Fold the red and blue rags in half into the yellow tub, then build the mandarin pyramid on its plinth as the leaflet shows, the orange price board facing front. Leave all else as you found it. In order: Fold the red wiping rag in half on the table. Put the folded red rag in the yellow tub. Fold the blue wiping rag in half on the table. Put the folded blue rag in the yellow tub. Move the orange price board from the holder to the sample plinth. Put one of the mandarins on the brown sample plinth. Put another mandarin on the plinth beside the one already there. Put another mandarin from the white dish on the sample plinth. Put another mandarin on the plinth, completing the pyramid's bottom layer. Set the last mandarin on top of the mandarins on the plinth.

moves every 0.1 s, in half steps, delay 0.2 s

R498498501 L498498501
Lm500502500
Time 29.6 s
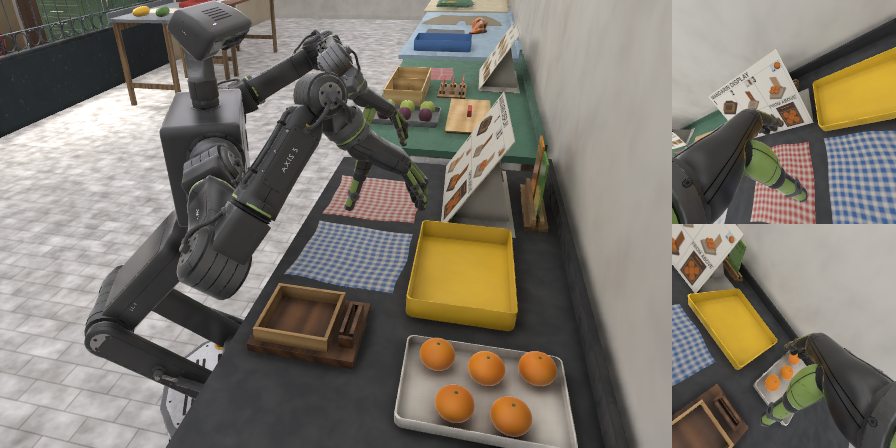C530 R518603441499600500599501516096t515488623i521606624m504606625r487607622l472604602e452606404 L522614540500600500401500485096t515512623i521394624m504394625r487393622l472396602e486574613

Li498500500m500519499r500511501l500502501
R497496503 L497498503i496500500m500544485r500542494l502524507
Li495500500m501555462r502563467l506554496
Lm502540457r503550448l507560468
Li498500500m502517470l505537455
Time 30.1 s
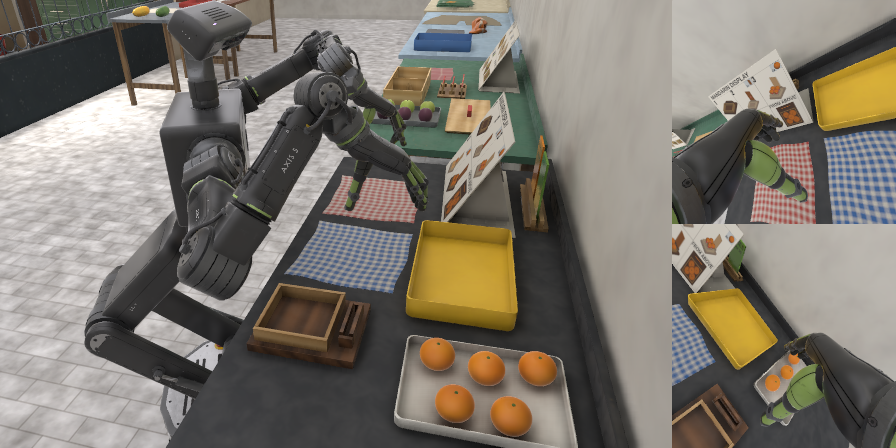C530 R518603441499600500599501516096t515488623i521606624m504606625r487607622l472604602e452606404 L522614539499600500401499485085t515512623i518395624m504429617r487424620l473412608e486574612

Ll501511465
Lm500501494l500500486
Lm500500495r500499495l500499494
Rm500498500
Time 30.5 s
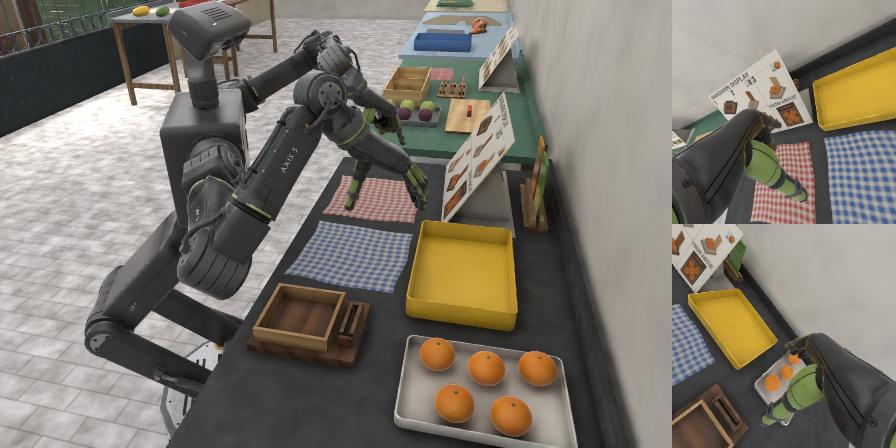C530 R518603441499600500599501516096t515488623i521606624m504606625r487607622l472604602e452606404 L522614540500600500401499485072t515512623i515395624m506457579r490461571l478462564e486574613

Ri498500500m500481499r500489501l500498501 Lr500500498
Ri496500500m500456485r500458494l502476507 Lr500500499
Ri495500500m502445462r502437467l506446496
Rm502460457r503450448l507440468
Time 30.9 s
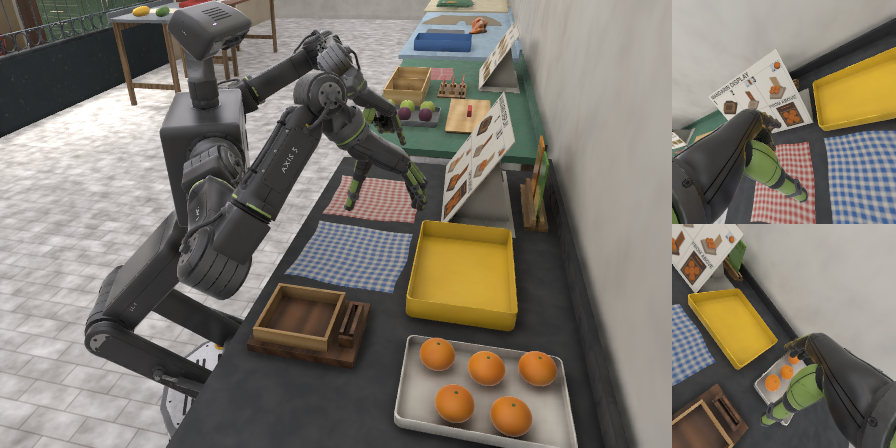C530 R518603441499600500599501516096t515488623i520606624m504593625r487599622l472602603e452606404 L522614539500600500401499485072t515512623i515394624m506457574r490460567l479461560e486574613

Ri498500500m502483470l505463455
Rl501490465
Rm500499494l500500486
Rm500500495r500501495l500501494
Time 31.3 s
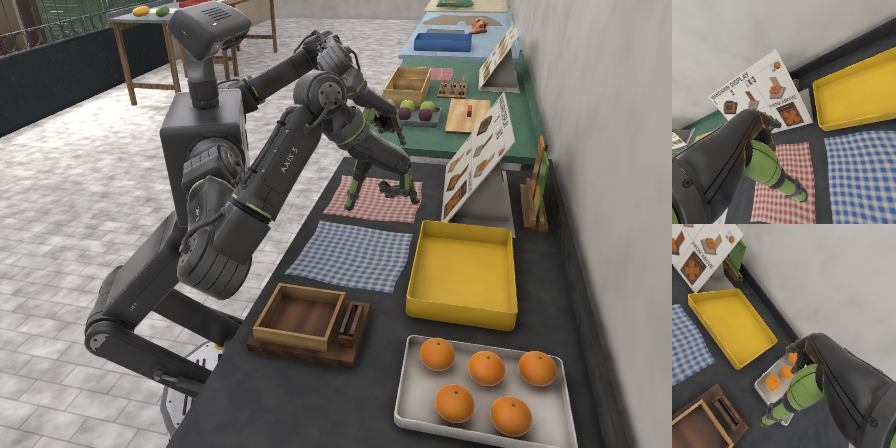C530 R518603441499600500599501516071t515488623i516605624m506544580r490539572l479538570e452606404 L522614539500600500401499485072t515512623i515394624m506457574r490460566l479461560e486574613

B500503498
B500511492
B500523484
B500534476
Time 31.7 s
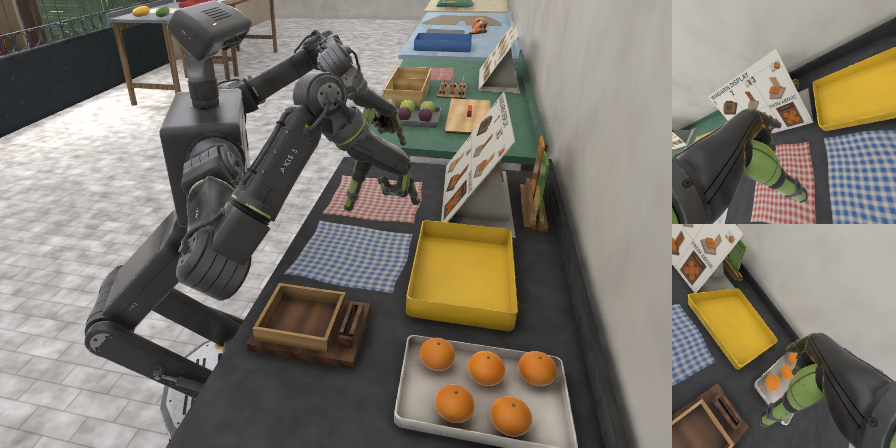C530 R517603441499600500599501516072t515488623i515606624m506543574r490540567l479539560e452606404 L522614539499600500401499485072t515512623i515394624m506457574r490460566l479461560e486574613

B501543469
B501551463
R501498502 B501558459
B502562456
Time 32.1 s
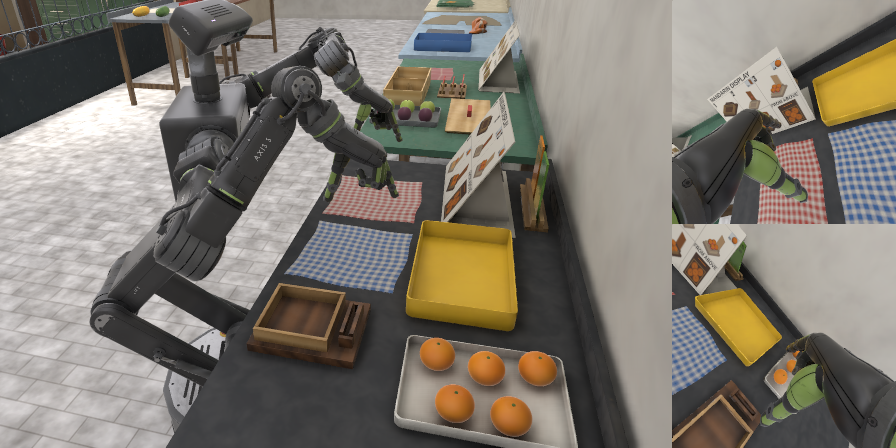C530 R507603450499600500600501508072t515488623i515606624m506543574r490540566l479539560e440605415 L520614548500600500400500493072t515512623i515394624m506457574r490460566l479461560e489574622

B502564454
B502565454
B502563455
B502559458
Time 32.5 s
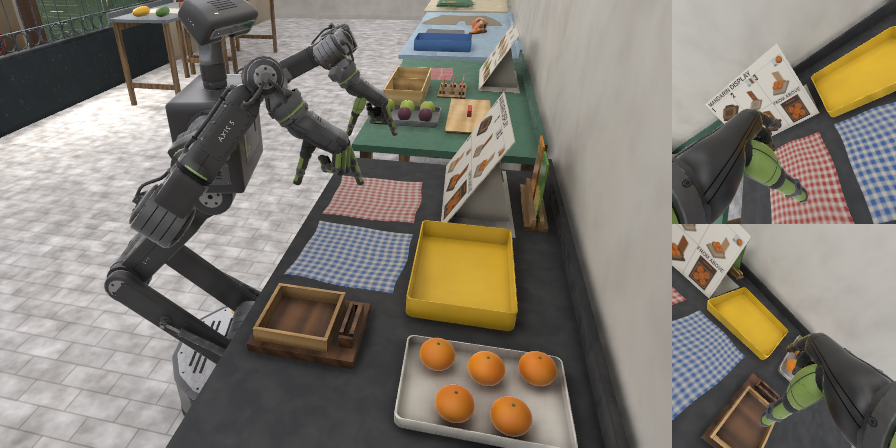C530 R492603466499600500600501494072t515488623i515606624m506543574r490540566l479539560e422606440 L518614561499600500400499507072t515512623i515394624m506457574r490460566l479461560e498574638

B501553462
B501546467
B500537474
B500527481
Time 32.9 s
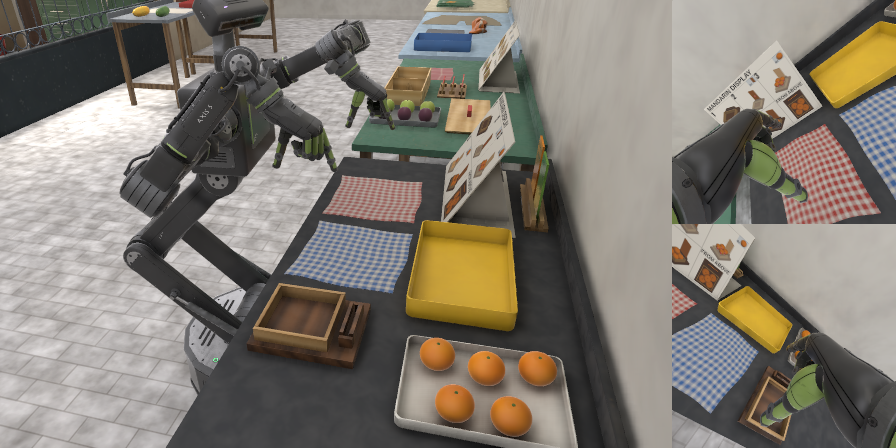C530 R480603482499600500598501481072t515488623i515606624m506543574r490540566l479539560e407607466 L518614573499600500402499520072t515512623i515394624m506457574r490460566l479461560e508574652

B500516488
hold
hold
hold
